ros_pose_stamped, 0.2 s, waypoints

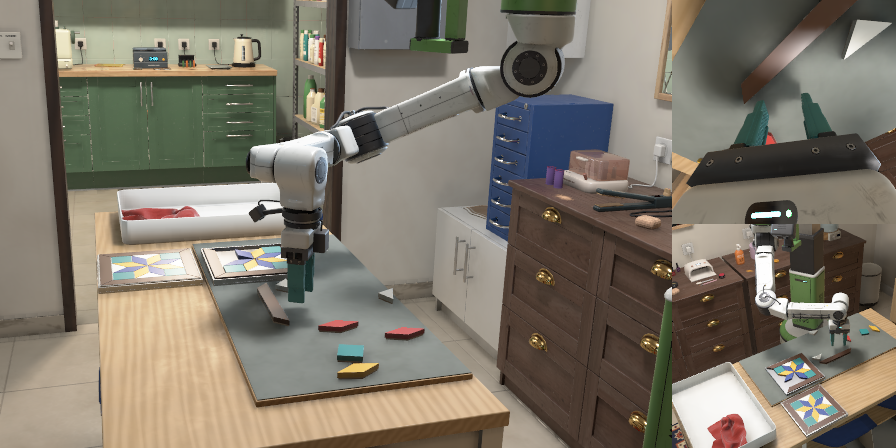R 484 472 57, 0 0 -100, 50 -86 0, 47. Base. Camera -450 1380 565, 66 -70 -28, -72 -69 2
pose: {position: {x: 0.4840, y: 0.4715, z: 0.0569}, orientation: {x: 0.965, y: 0.261, z: 0.002, w: 0.001}}
gripper: {position: 0.0475}
base: {forward: 0.0000, left: 0.0000, turn_left: 0.000}

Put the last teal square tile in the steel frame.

pose: {position: {x: 0.4350, y: 0.4886, z: 0.0568}, orientation: {x: 0.960, y: 0.282, z: 0.002, w: 0.002}}
